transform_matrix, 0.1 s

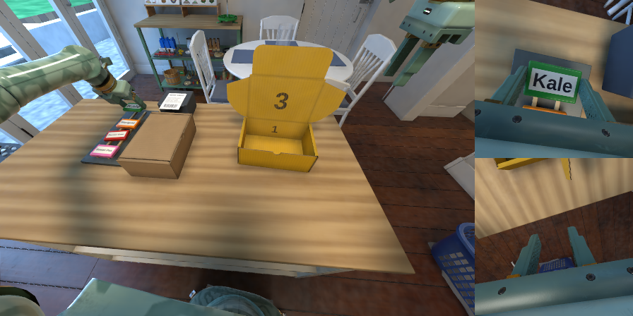R 642 -270 262, 0 -1 -100, 100 3 0, 40. L 690 532 62, 44 3 -90, 8 -100 1, 74. Base. Camera 209 14 420, 62 12 -77, 19 -98 0
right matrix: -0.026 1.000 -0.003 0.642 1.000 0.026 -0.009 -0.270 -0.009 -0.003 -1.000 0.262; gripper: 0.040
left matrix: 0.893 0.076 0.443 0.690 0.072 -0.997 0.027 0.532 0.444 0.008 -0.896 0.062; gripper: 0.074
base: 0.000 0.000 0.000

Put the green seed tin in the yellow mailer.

right matrix: -0.026 1.000 -0.003 0.641 1.000 0.026 -0.009 -0.270 -0.009 -0.003 -1.000 0.262
left matrix: 0.894 0.077 0.442 0.691 0.072 -0.997 0.027 0.532 0.443 0.008 -0.897 0.070; gripper: 0.068
